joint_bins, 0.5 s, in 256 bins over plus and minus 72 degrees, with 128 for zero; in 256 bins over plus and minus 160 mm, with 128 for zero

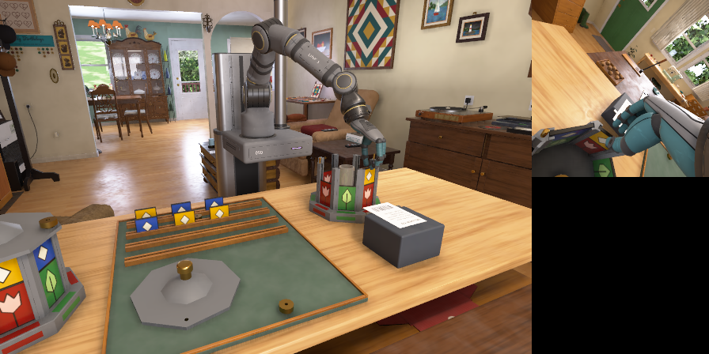R joints 15 39 33 93 -56 26 48, 599 99 153, -2 0 -100, 100 6 -2, 18, tips 13 24 105, 18 55 105, 3 54 105. Torso joints 582. Base. Camera 1210 -458 381, -87 37 -32, 40 92 -2

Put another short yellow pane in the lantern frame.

154 115 139 142 143 124 107 56 128 128 128 128 128 128 128 128 128 128 128 128 128
